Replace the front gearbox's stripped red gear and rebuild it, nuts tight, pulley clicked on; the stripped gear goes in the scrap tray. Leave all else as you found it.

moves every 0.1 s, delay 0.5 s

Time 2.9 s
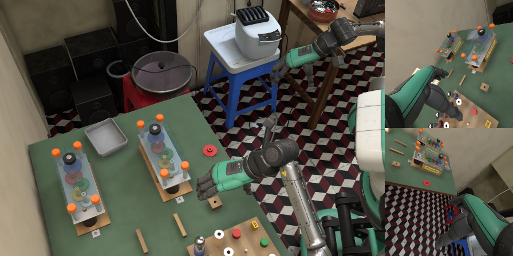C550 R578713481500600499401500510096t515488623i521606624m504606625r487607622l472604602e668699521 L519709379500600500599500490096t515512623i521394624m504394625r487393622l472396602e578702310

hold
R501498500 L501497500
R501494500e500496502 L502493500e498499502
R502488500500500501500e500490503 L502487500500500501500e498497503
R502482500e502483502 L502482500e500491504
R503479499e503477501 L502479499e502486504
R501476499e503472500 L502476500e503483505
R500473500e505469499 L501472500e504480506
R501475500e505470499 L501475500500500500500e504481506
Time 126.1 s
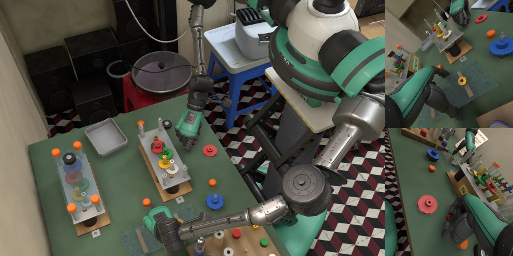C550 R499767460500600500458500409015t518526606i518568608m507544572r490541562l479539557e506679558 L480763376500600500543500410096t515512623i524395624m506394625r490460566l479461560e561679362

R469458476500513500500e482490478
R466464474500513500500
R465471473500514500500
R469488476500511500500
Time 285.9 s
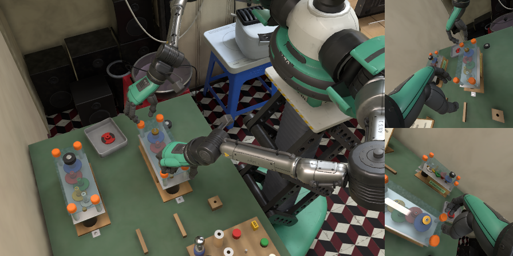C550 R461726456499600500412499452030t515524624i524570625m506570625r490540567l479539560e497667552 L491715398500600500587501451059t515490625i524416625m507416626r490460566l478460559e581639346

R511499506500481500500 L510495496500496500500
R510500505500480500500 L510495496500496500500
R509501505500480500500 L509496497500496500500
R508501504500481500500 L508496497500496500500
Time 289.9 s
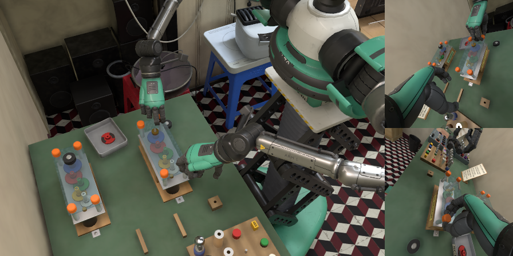C550 R472734461500600501497501400015t514532624i524561625m506563625r490540564l479539558e502664560 L505709393500600500597500474059t515490625i524416625m507416626r490460566l478460559e598639342

Rt512515495i498495498m499490496l500500498
R499499501501503500500t512511497i498496499m499492497r500501497l500501498
R499499501501515500500t512510498i498497499l500501498
R499500501501528500500t511509498
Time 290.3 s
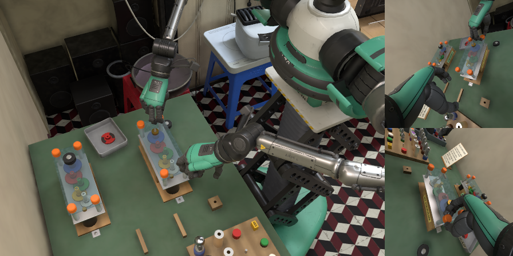C550 R472734461500600499466499406013t509533623i524559624m507563625r490540561l479540555e504663563 L505709393500600500597500474059t515490625i524416625m507416626r490460566l478460559e598639342

R499500501500536500500r500501499l500501499
R498499501500536500500m500492498l500501499
R496499502500524500500m500491497r499501499
R496500503500511500500t502509497i499497499m499487495r499501499
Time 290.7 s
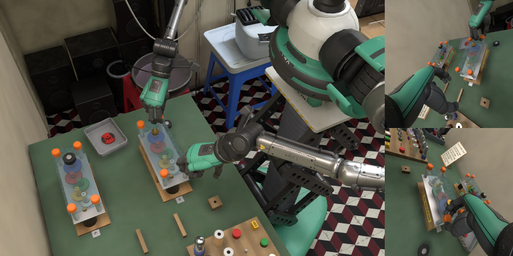C550 R472734461500600500459500409014t511533623i524560625m506564625r490541558l478541552e504663563 L505709393500600500597500474059t515490625i524416625m507416626r490460566l478460559e598639342

R497500504t499508497r500502499
Rt498508497i500498499m499489495
Rt498506498i500499499m499492496r500501500
R497500504501500501500t500502500i500499500m500497499r500499500
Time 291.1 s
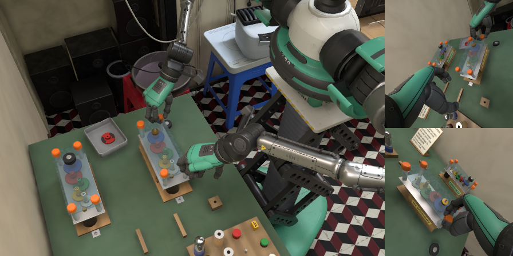C550 R473734460500600499425500434012t520534623i523558625m507564626r490542557l478542551e503667560 L505709392500600500597500474059t515490625i524416625m507416626r490460566l478460559e598639342

R497500504501499500500t501500500i500501500m500501500
R497500504501499500500t500499500i500501500m500501500
R498500504501499500500t500498500i499502500m500502500
Rt499497500i499502500m500502500
R498500502501499500500t498493500i500507500m500505499r500499502l500499501
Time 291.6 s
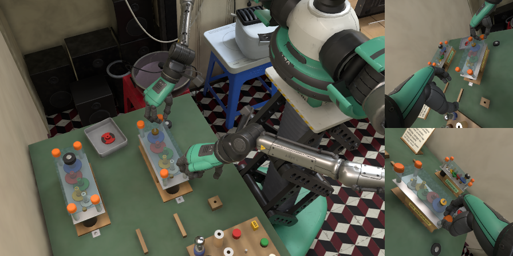C550 R473734460500600499423500436012t520534623i523558624m506564626r490543556l478542551e503667560 L505709392500600500597500474059t515490625i524416625m507416626r490460566l478460559e598639342

R498500502t496492500i500510500m500505499r500499504
R499498501t496497501i500507501m500501500l501498505
R501489501t497494500i500507500m500504500r500499506l500499504
R501480502500501500500t498489500i500509500m500509500
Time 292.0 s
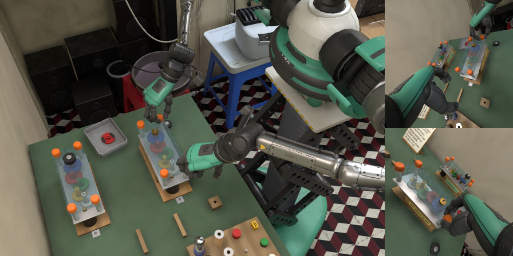C550 R473734461500600500424500435017t521532624i524561625m507567626r490542556l478542551e503667561 L505709393500600500597500474059t515490625i524416625m507416626r490460566l478460559e598639342

R502476510500502500500t498489500i500509500r500499504l500500502
R504478519500502500500
R506487531500503500500r500500502l501500502
R507499537
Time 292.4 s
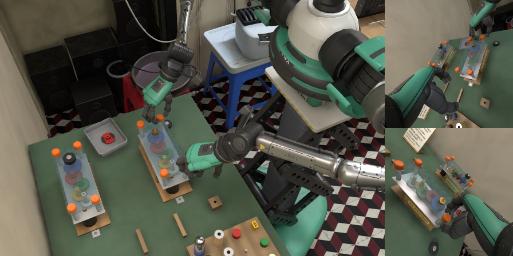C550 R472733462500600500425500434030t517525624i524570625m507571625r490541560l478540554e503666561 L505709393500600500597500474059t515490625i524416625m507416626r490460566l478460559e598639342

R506518534500502499500l500500502
R504533526500502499500
R502545516500502500500
R501550509500502500500l501499501
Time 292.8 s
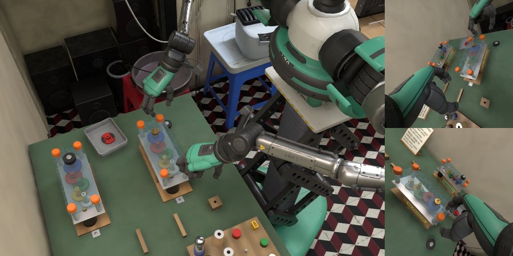C550 R473724467499600500423499436050t515514624i524580625m507580625r490540565l478540557e509661568 L505709393500600500597500474059t515490625i524416625m507416626r490460566l478460559e598639342

R501551505500503500500
R500548503
R500538501500502500500e491513490
R500526500500502500500
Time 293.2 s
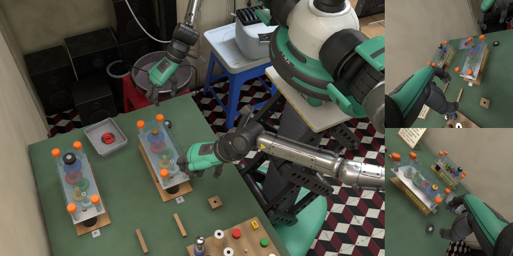C550 R475733480500600500421500439051t515514624i524580625m507580625r490540566l478540559e516659574 L505709393500600500597500474059t515490625i524416625m507416626r490460566l478460559e598639342

R500513500
hold
hold
hold
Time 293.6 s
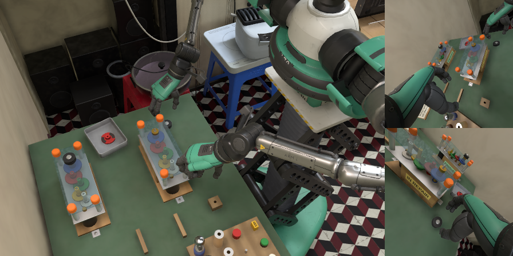C550 R476754482500600500419500441051t515514624i524580625m507580625r490540566l479539560e513666570 L505709393500600500597500474059t515490625i524416625m507416626r490460566l478460559e598639342

hold
R498507500
R498515500
R499517500
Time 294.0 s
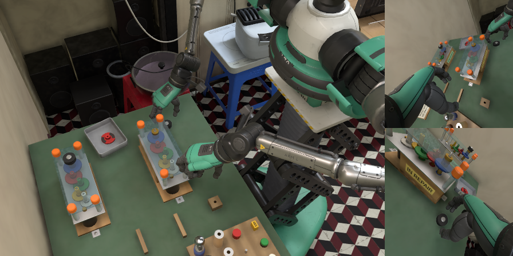C550 R476759482500600500418500443051t515514624i524580625m507580625r490540566l479539560e512668569 L505709393500600500597500474059t515490625i524416625m507416626r490460566l478460559e598639342

R499513500t500503500i500497500m500497500
R499508500t500508500i500492500m500492500
Rt500512500i500488500m500488500
R500500500500499500500t500511500i500488500m500488500
